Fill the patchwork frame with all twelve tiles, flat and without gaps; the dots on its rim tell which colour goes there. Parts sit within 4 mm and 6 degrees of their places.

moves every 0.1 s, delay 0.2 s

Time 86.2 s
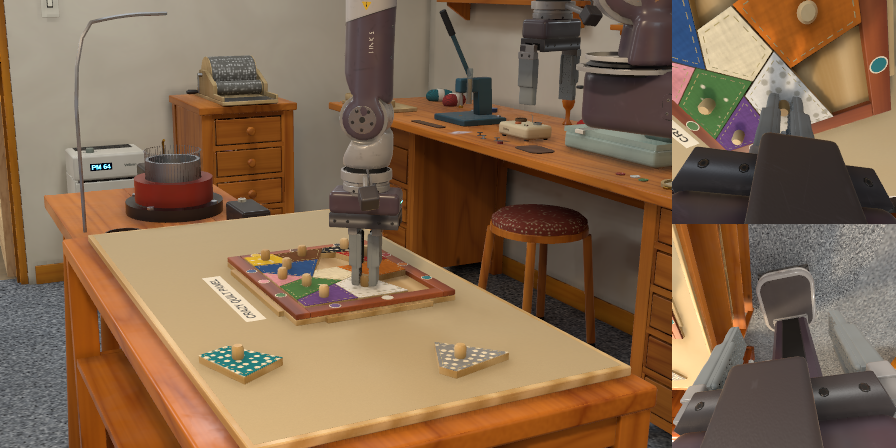C514 R590544634500600500576500565094e628431619 L513599559500600500598500482021e524473556

hold
L501494500
L501486500
L498478493
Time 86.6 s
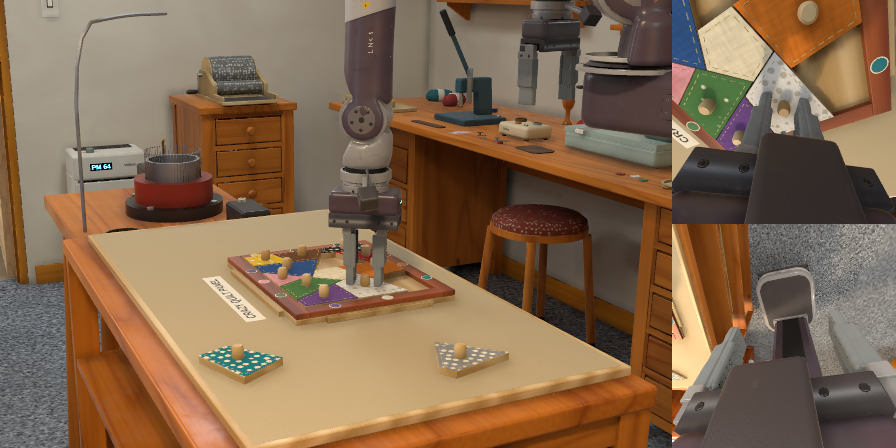C514 R590544634500600500576500565094e628431619 L513599559500600500598500482028e525472556

L491473482500498500500
L482478470500497500500
L475488460500497500500
L471496454500496500500
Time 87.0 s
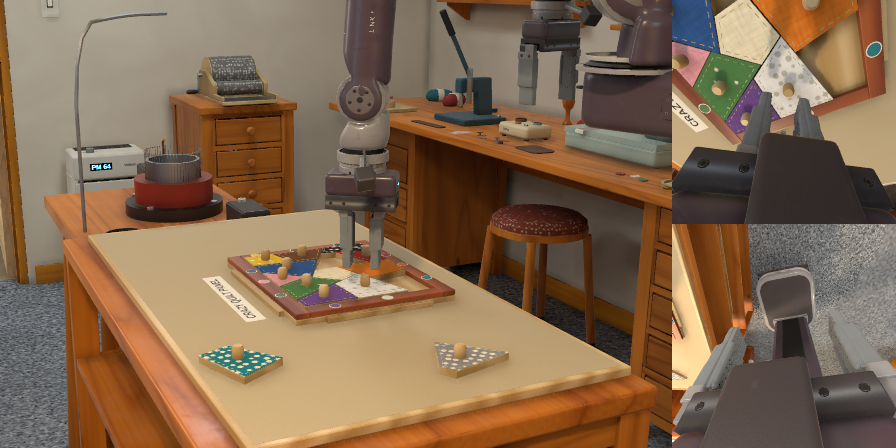C514 R590545634500600500576500565094e628431619 L510590554500600500599500484028e526464549

L470499452500496500500
L471499453499496500500
L471499453499496501500
L471499452499497501500
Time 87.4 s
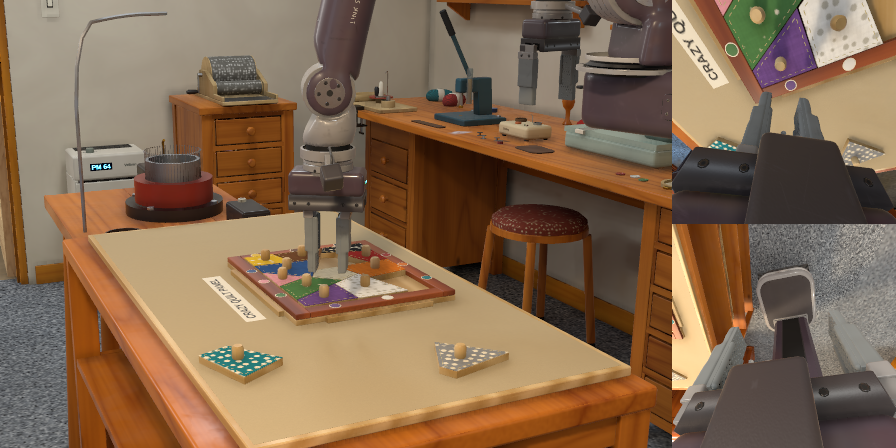C514 R590544634500600500576500565094e628431620 L497588534500600501599500489028e524467534

L471499452499497501500
L472501454499496501500
L474504458499496500500
L479508466499497500500
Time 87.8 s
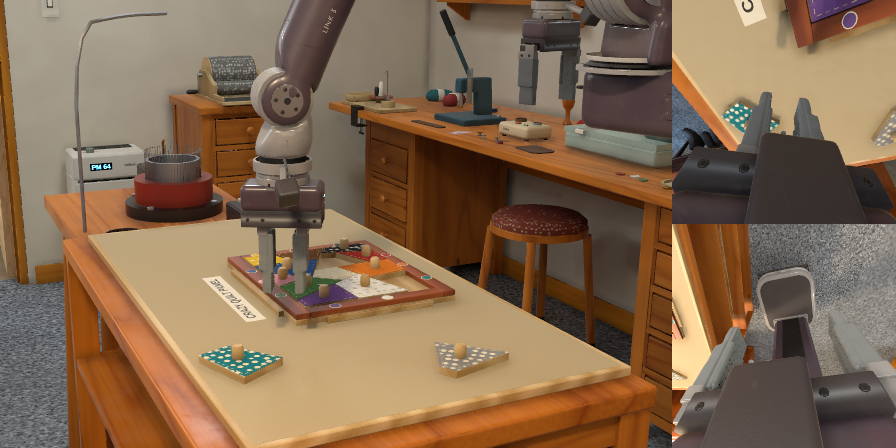C514 R590544634500600500576500565094e628431620 L484588513500600501600500494028e523475522

L486513475499498501500
L492515485
L496513493500499501500
L499508499
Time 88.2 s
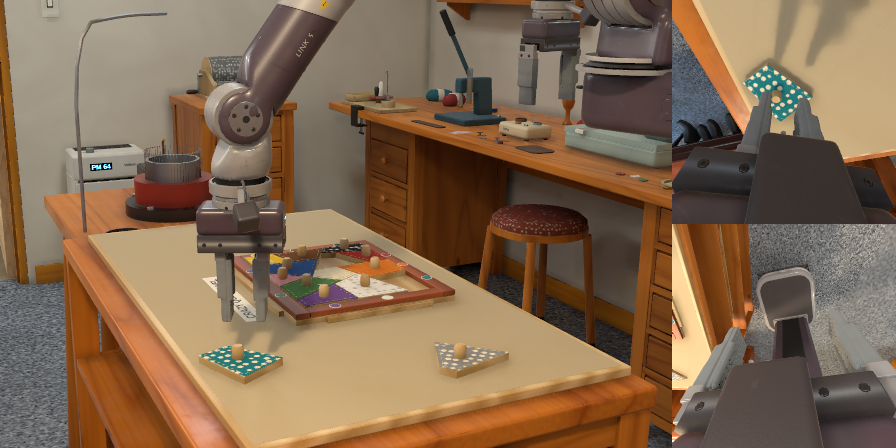C514 R590544634500600500576500565094e628431620 L476593499500600501600500498028e522486516

L501503500
hold
hold
hold
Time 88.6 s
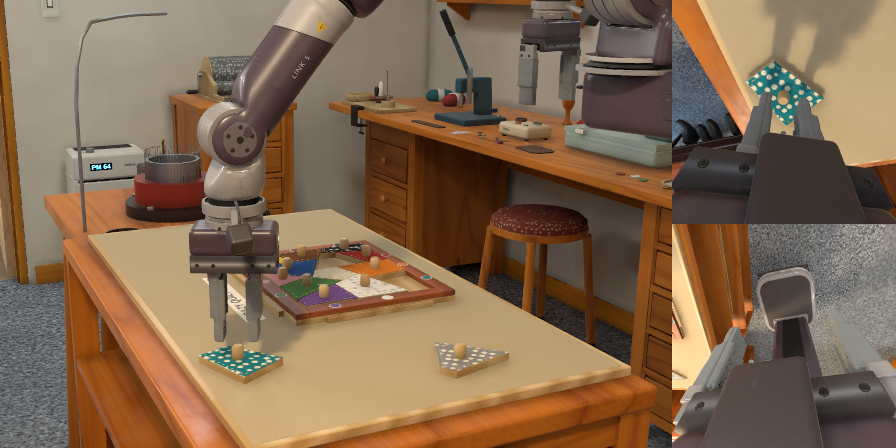C514 R590544634500600500576500565094e628431620 L475596499500600501600500499028e522489515

L501507500
L501514500499500500500
L501512501
L500505501500500500472
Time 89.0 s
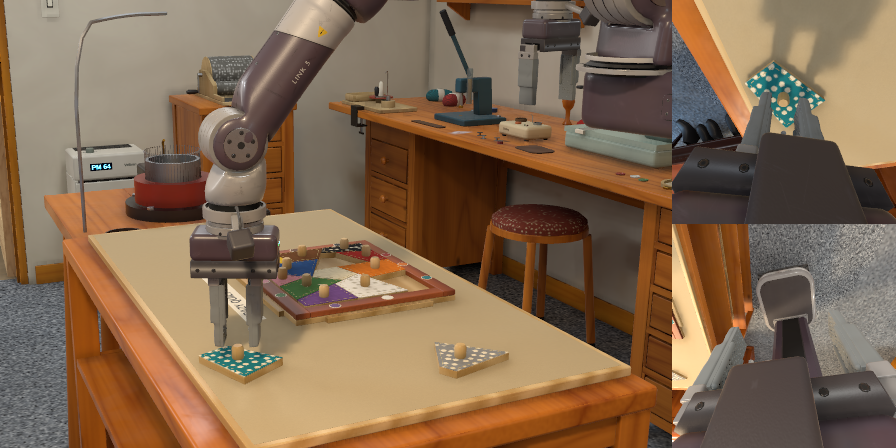C514 R590544634500600500576500565094e628431620 L475599499500600500600500499028e522492515

L501502500
hold
hold
L502498500
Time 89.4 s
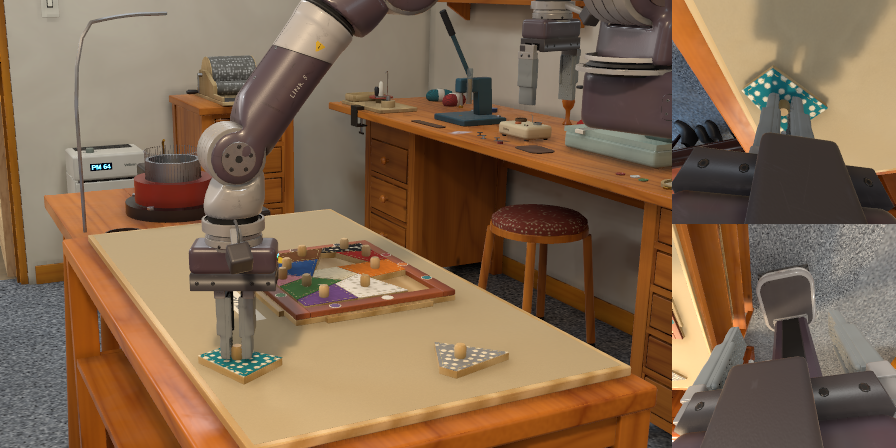C514 R590544634500600500576500565094e628431620 L475601499500600500600500499013e522494516

L502490500
L502481501
L507474507500497500500
L513473515500493500500
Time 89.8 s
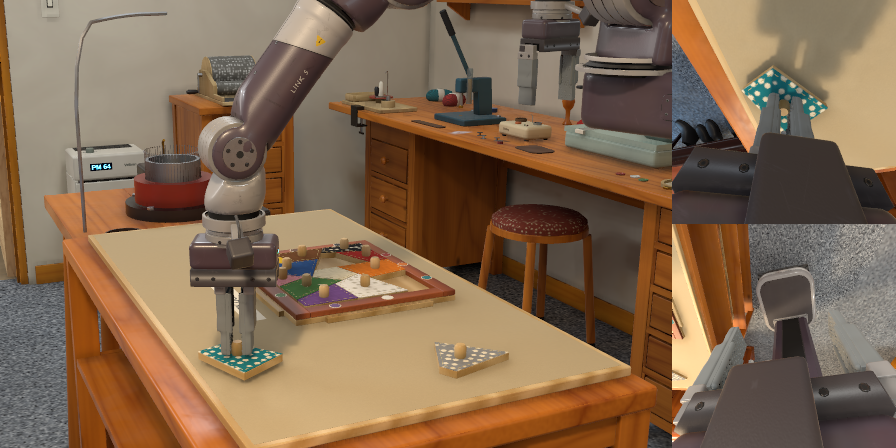C514 R590544634500600500576500565094e628431620 L475597499500600500600500499013e522490516

L518479521500482500500
L522487524500471500500
L523494526501466500500
L523497527501465499500
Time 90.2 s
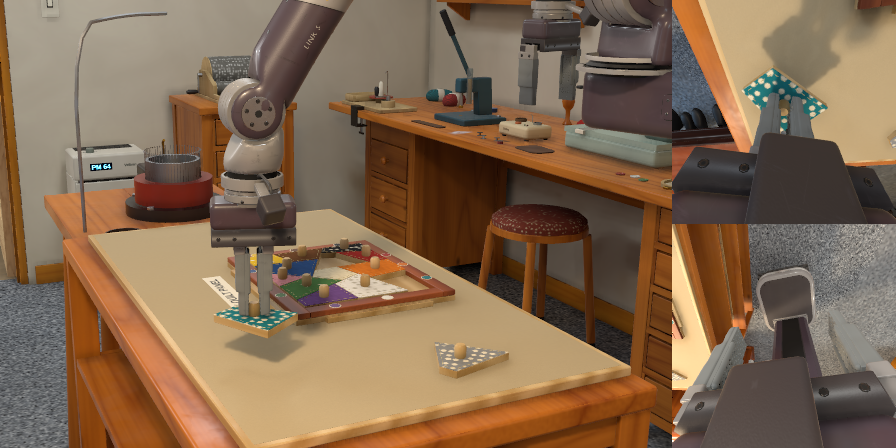C514 R590544634500600500576500565094e628431620 L482589508499600499597501525013e523476520

L523499528501465499500
L524499528501465500500
L524499527500465500500
Re501500500 L523499527500466500500e499489515
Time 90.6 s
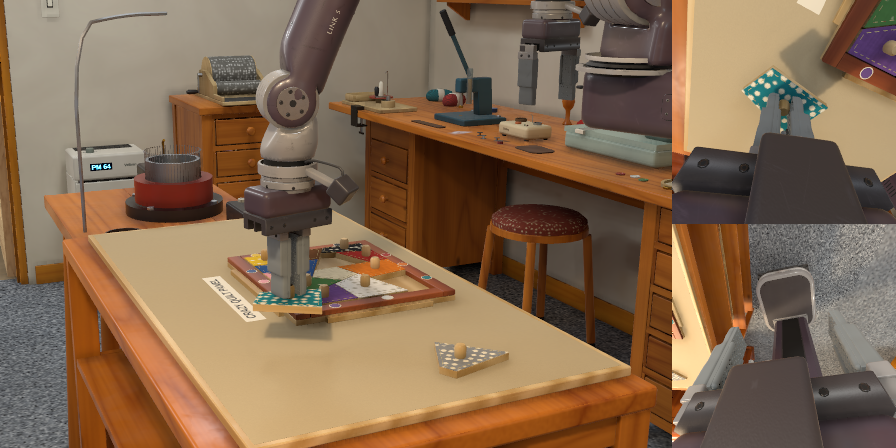C514 R590544634500600500576500565094e628431620 L493588521499600500565501576013e525470527

L523499527501466500500
L524499527501465500500
L523499527501465500500
L523499527501465500500
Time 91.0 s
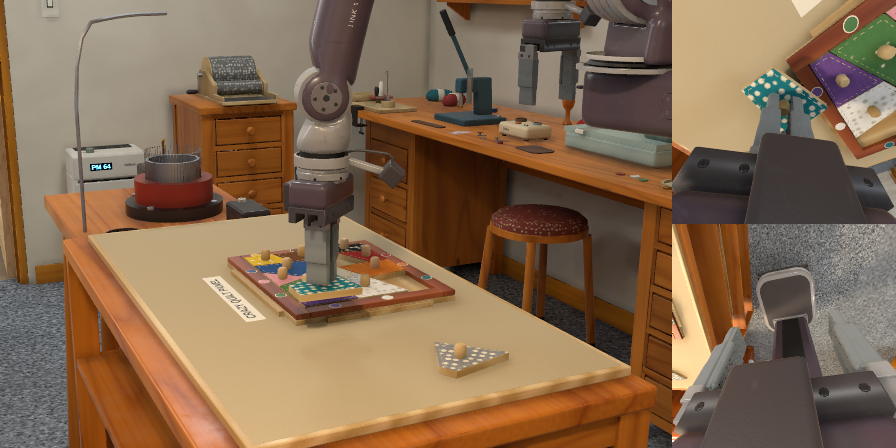C514 R590545634500600500576500565094e628431620 L502588533499600500519501598013e525465534

L523498527501465500500
L523499527501465499500
L523499527501465500500
L523499527500465500500
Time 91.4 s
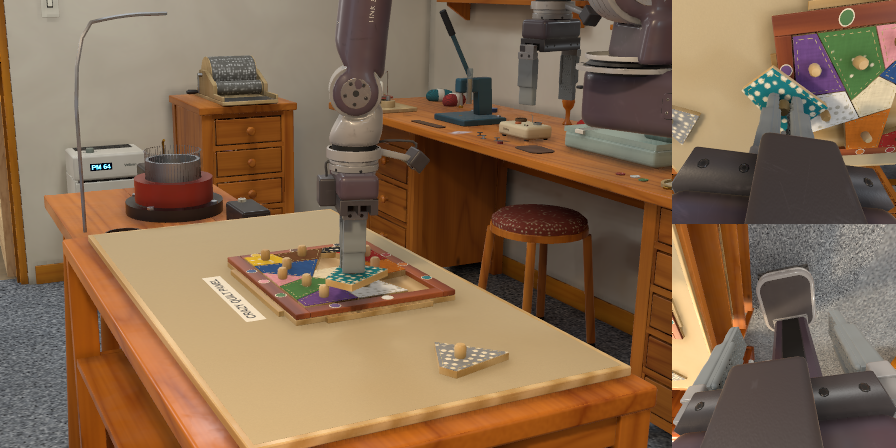C514 R590544634500600500576500565094e628431619 L511588544500600500473500596013e526463543

Re501500500 L522498527500465500500e500497526
L522499527500465499500e503499526
L521501527501465500500e506501526
L520503526501467500500e506504525
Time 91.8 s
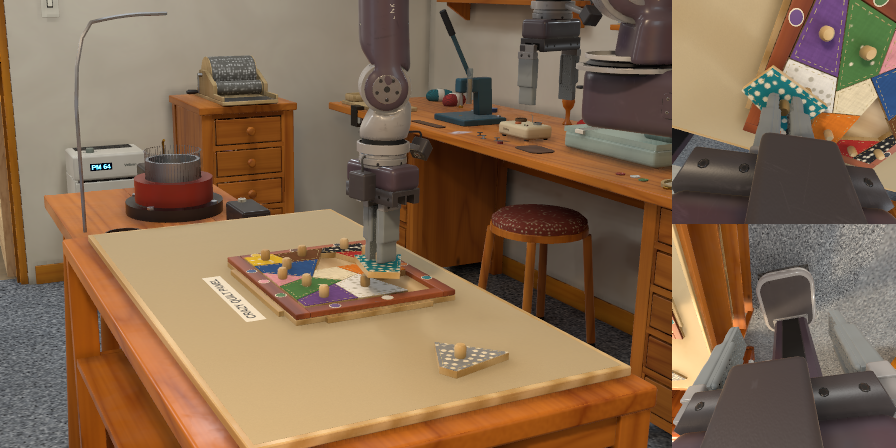C514 R590545634500600500576500565094e628431619 L521589556500600499428500569013e527462555

L517508520501475500500e502509521
L512513512501485500500e499514515
L506512506500493500500e496513508
L503509502
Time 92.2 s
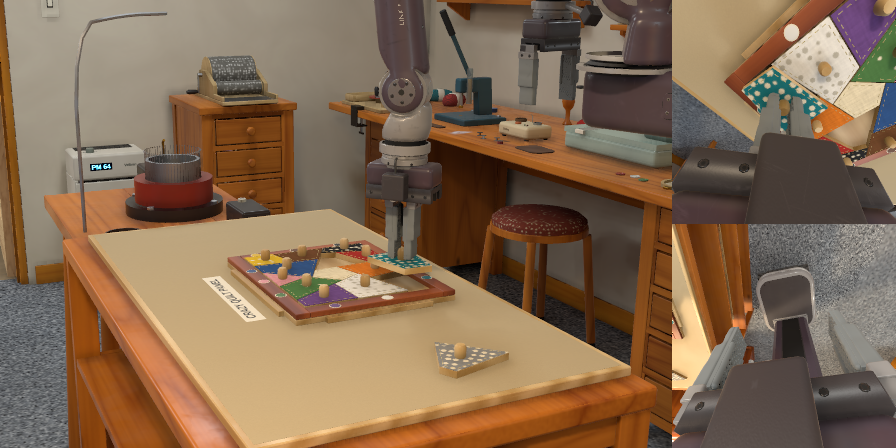C514 R590545634500600500576500565094e629431619 L527592565500600500407500537013e528465564

L501504500
hold
hold
hold
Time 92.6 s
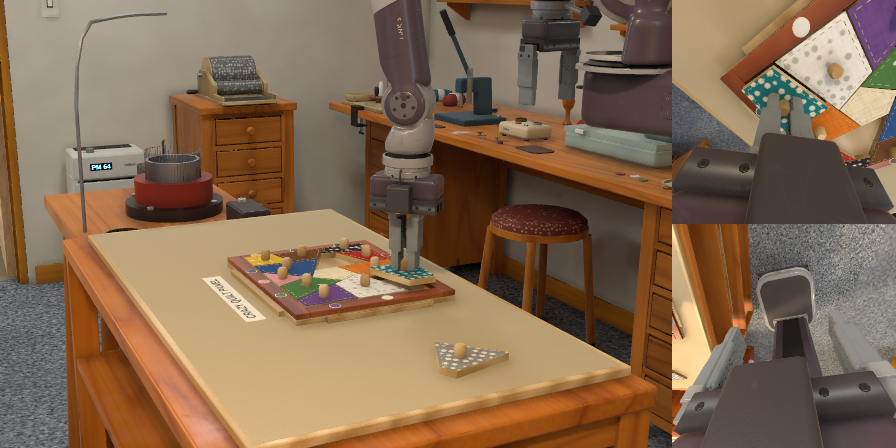C514 R590544634500600500576500565094e628431619 L528595565500600500406500535013e527468565

L501500500
L501501500
L501502500
L501502501
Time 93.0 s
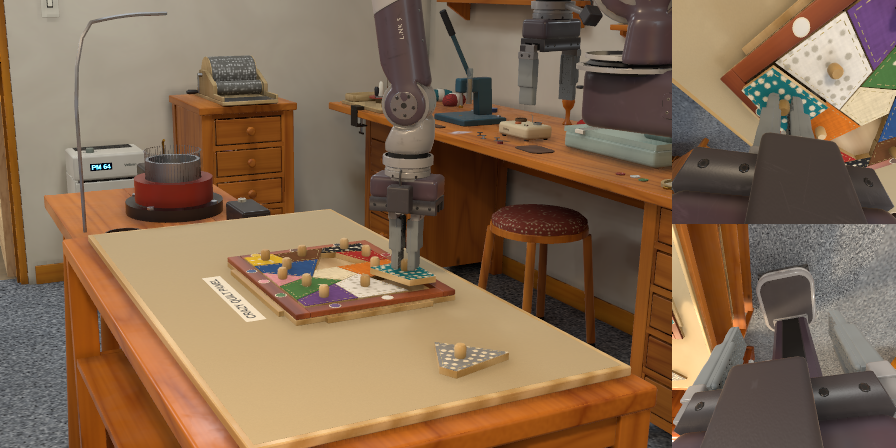C514 R590544634500600500576500565094e628431619 L528596565500600500406500535013e527468565

L501503500
L501504500
L501504500
L501503500
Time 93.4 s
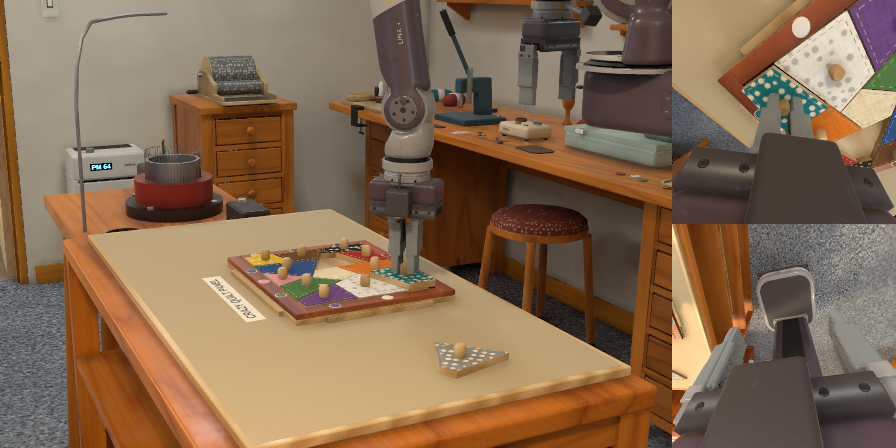C514 R590544634500600500576500565094e628431619 L528598565500600500406500535013e526470565

L502503499
hold
hold
L501499500
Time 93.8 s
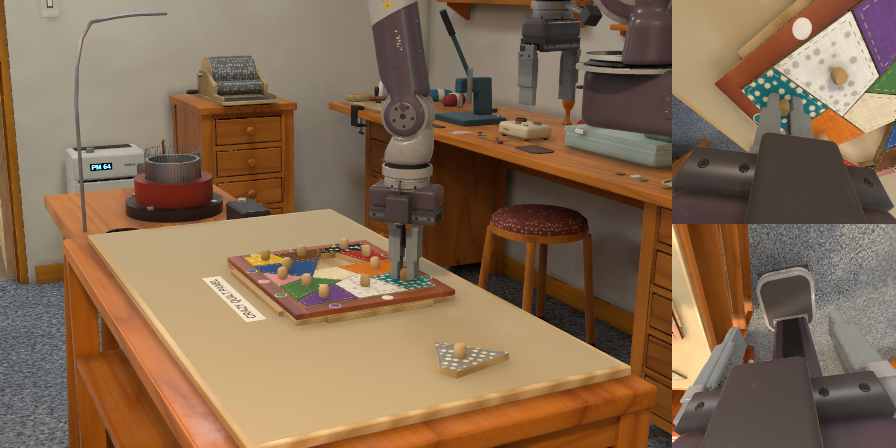C514 R590544634500600500576500565094e628431619 L528599565500600500406500535013e526472565

hold
L501499500500500500515
hold
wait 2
L501498500
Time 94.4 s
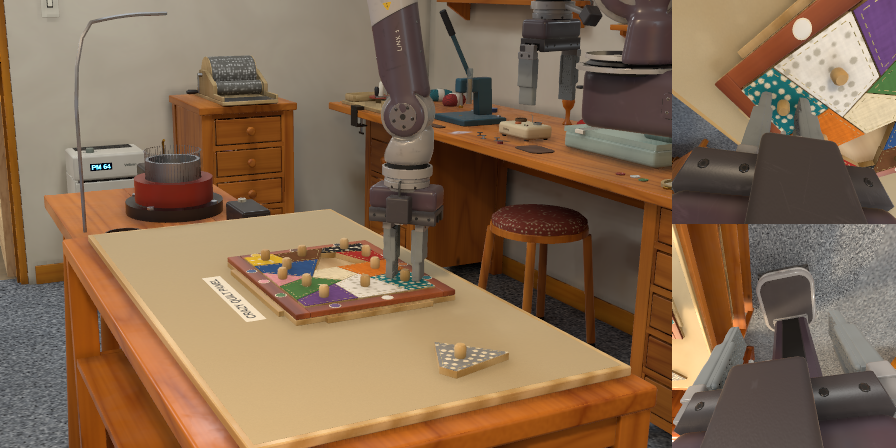C514 R590544634500600500576500565094e628431619 L528599565500600500406500535028e526472565

L501491500
L502483498
L504476488
L506474475
L508482462
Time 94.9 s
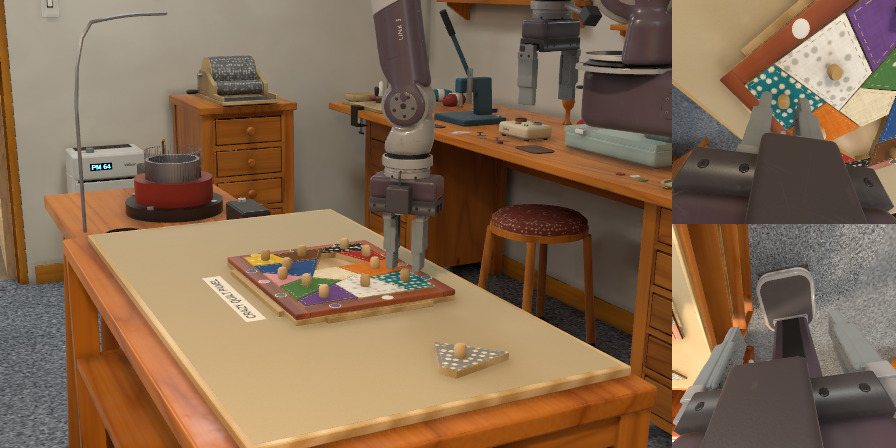C514 R590545634500600500576500565094e628431619 L528593563500600500406500535028e528465563

L510492452500500500500
L510498448
L510500447
L511500447
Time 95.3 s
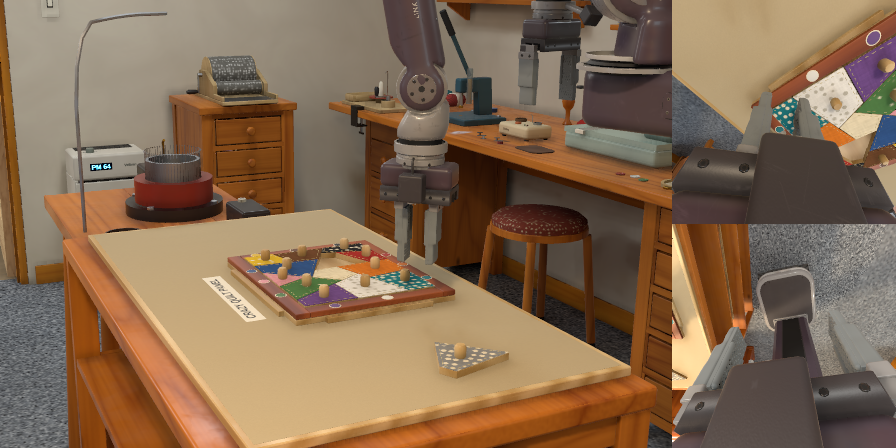C514 R590544634500600500576500565094e628431619 L532588544500600501406500535028e528461543

L511499447
L510499447
L510500448
L509502453
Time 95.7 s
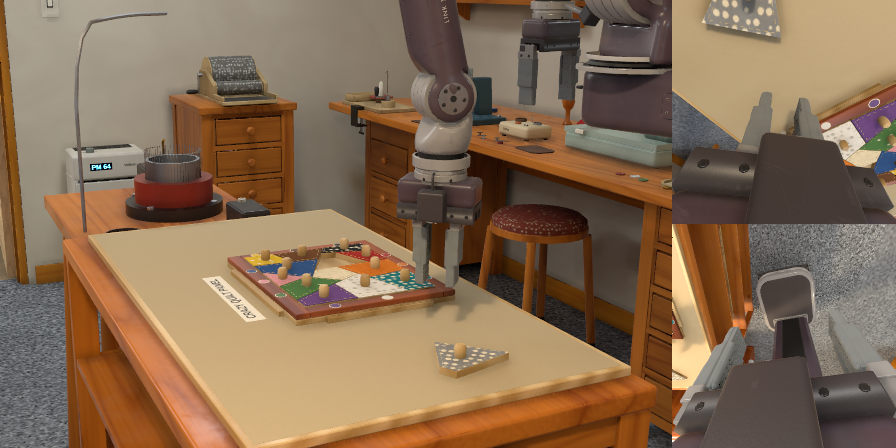C514 R590544634500600500576500565094e628431619 L536588518500600501407499536028e533461518

L508506459
L506511469
L504515479
L502514489
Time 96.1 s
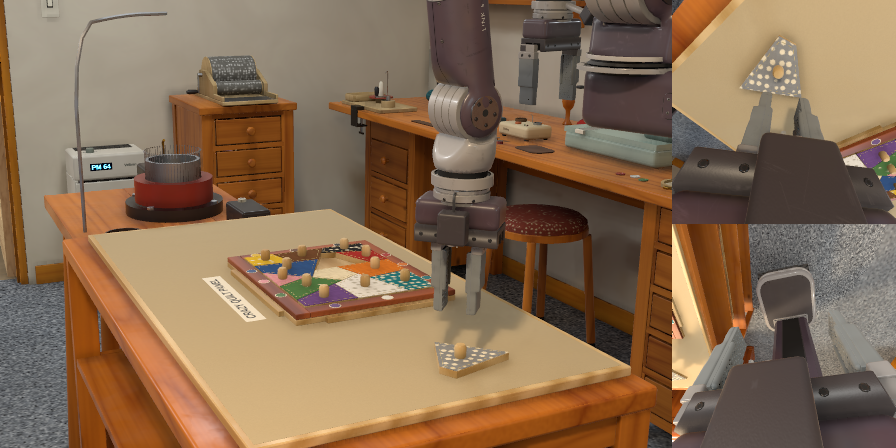C514 R590544634500600500576500565094e628431619 L539591503500600501407500536028e540464502

L501510497
L501505500
hold
hold
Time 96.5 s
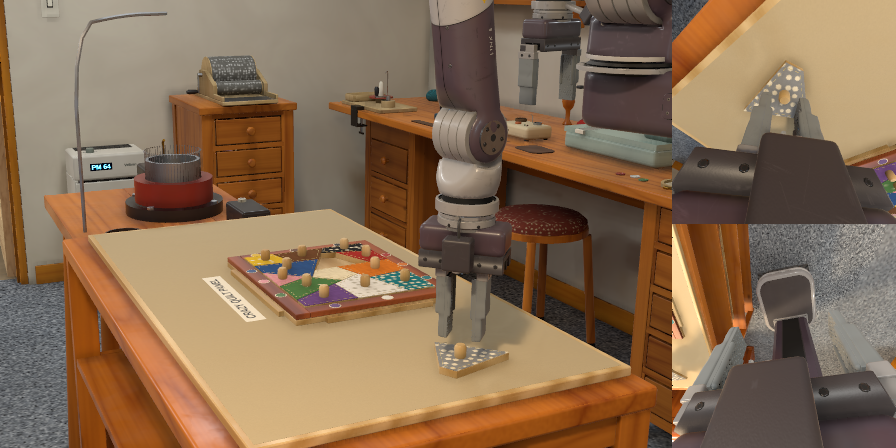C514 R590544634500600500576500565094e628431619 L540596500500600500407500535028e540469499

hold
L500507500
L500514500
L501512500
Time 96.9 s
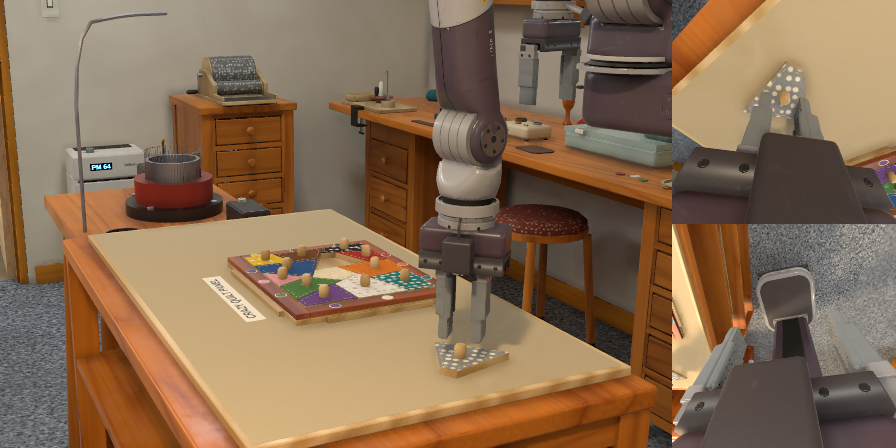C514 R590544634500600500576500565094e628431619 L539597500500600500406500535028e539470499

L501506500500500501472
L501502500
L501500500500500500500
hold
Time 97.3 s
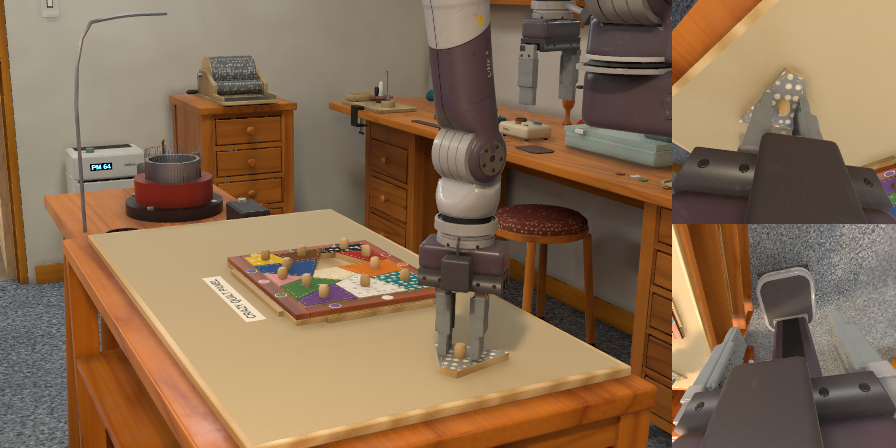C514 R590544634500600500576500565094e628431619 L539601500499600500406499535013e538474498

L501498501
L501490501
L500481502500501500500
L497474511500504500500
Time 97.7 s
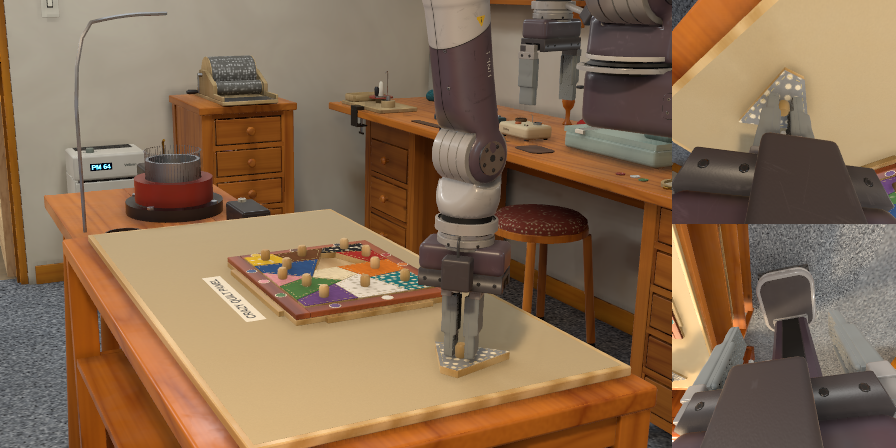C514 R590544634500600500576500565094e628431619 L539598500500600500407500536013e539472499

L492472522500510500500
L487480534500521500500
L484489544501531500500
L482496548501535500500
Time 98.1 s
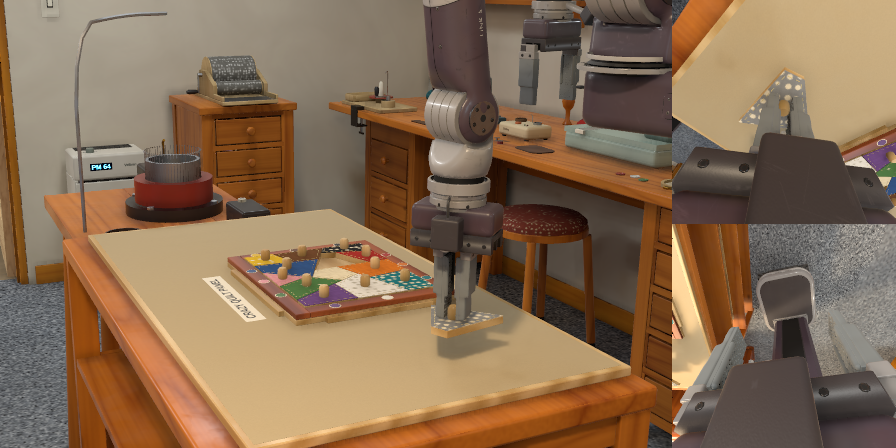C514 R590544634500600500576500565094e628431619 L536589509500600500414500551013e536462509

L482499548500536500500
L482499548500537500500
L482499548501537501500
L482499548501537501500
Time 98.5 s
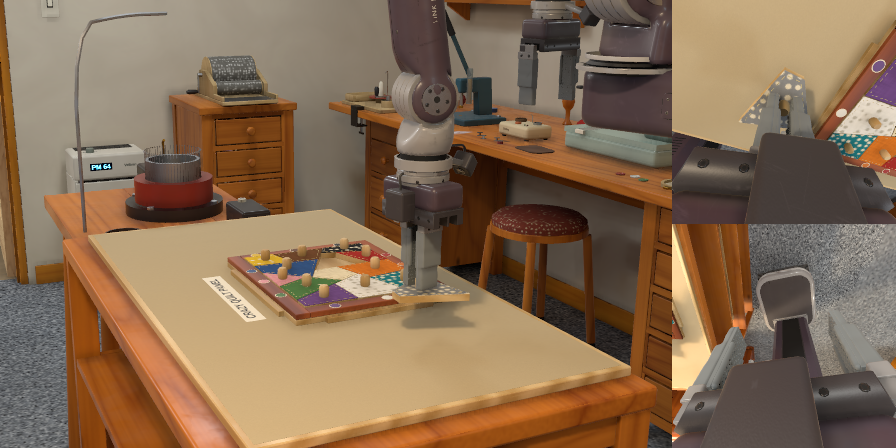C514 R590544634500600500576500565094e628431619 L527588530500600499452501588013e529461530

L482499548501537500500
L482500548501537500500
L482500547500537501500
L483500547500537501500
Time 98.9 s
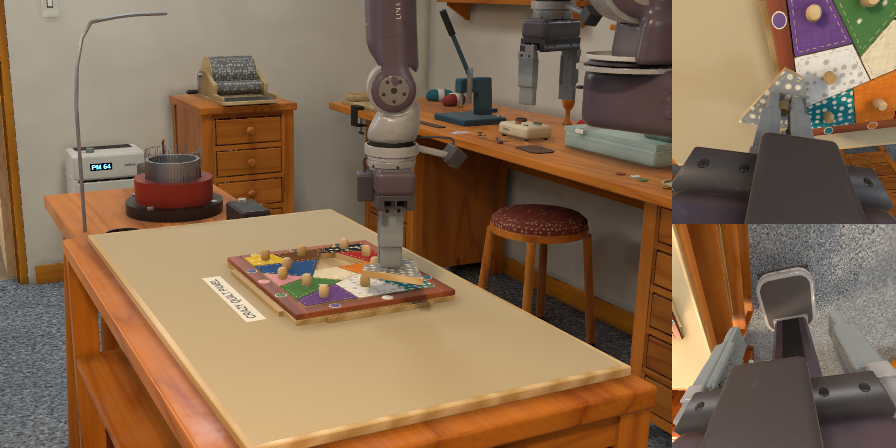C514 R590544634500600500576500565094e628431619 L519588551500600500506500600013e527461550

L483500548500537500500
L484500549501537500500
L483500548501536500500
L484501544501533500500
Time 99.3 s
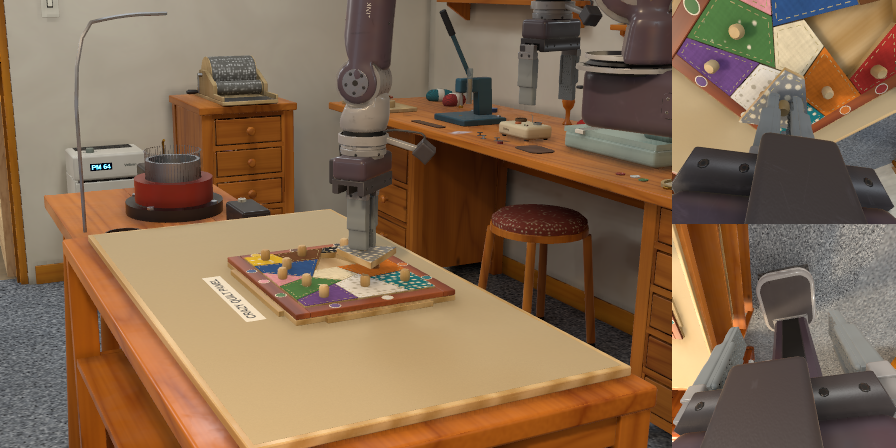C514 R590545634500600500576500565094e629431619 L510588572500600500558500582013e528463566

L485503539501529500500
L489508530500522501500
L493513520500515501500
L497513510
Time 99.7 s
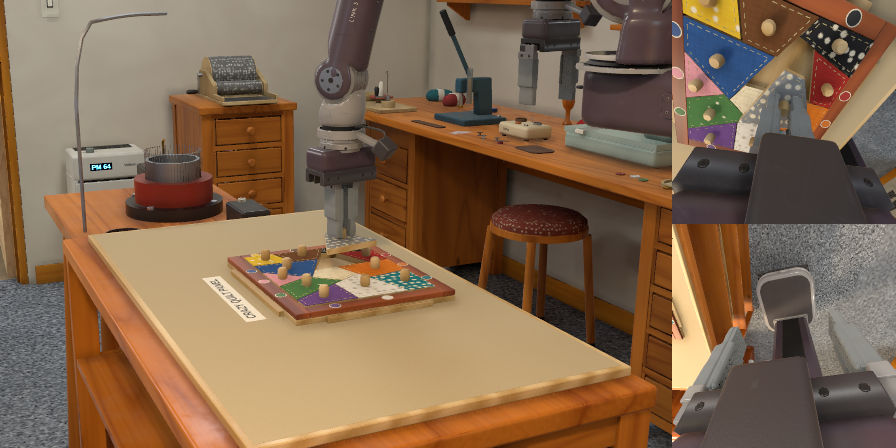C514 R590544634500600500576500565094e629431619 L504591590500600499588500548013e529469576

L500510503501502500500
L501505500
hold
hold
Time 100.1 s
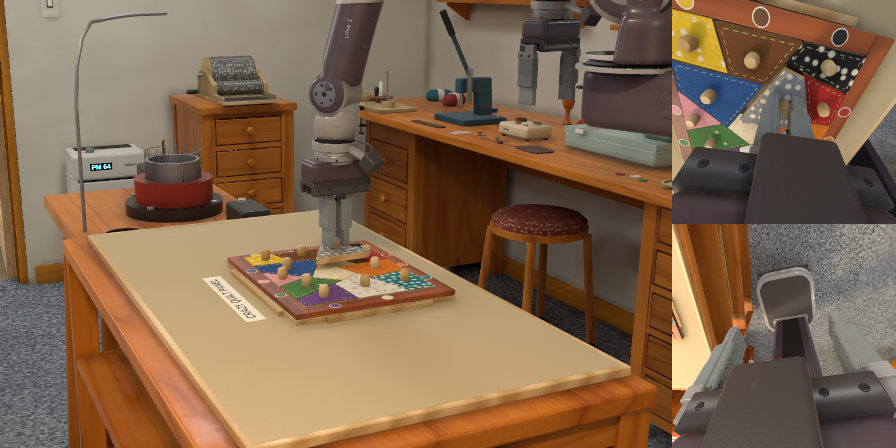C514 R590544634500600500576500565094e629431619 L503595591500600500590500545013e528474578

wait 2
L501500500
L501501500
L501503501
L501504501
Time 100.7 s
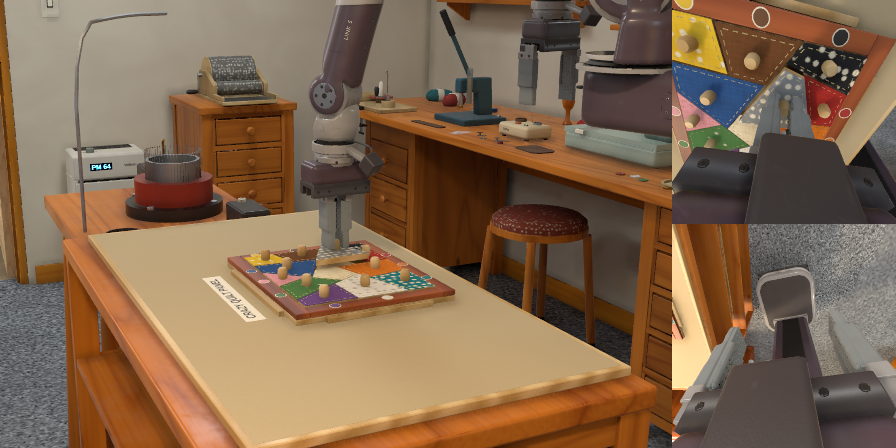C514 R590544634500600500576500565094e629431619 L503595591500600500589500545013e528474578

L501503500
L501503500
L502504499
L502503499
